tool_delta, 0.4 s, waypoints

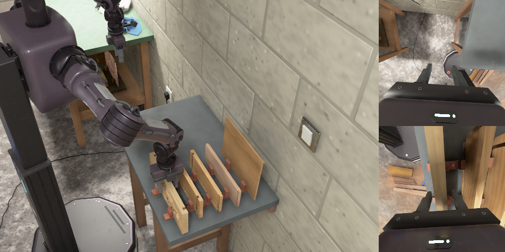R -76 1191 986, 0 100 0, 91 0 42, 50. L -318 1046 1634, 0 100 0, 41 0 -91, 50. Base. Camera 1286, 0 67 74, 100 0 0

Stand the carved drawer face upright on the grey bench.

R500501500501500501450 L500500500500500500500 B500500500
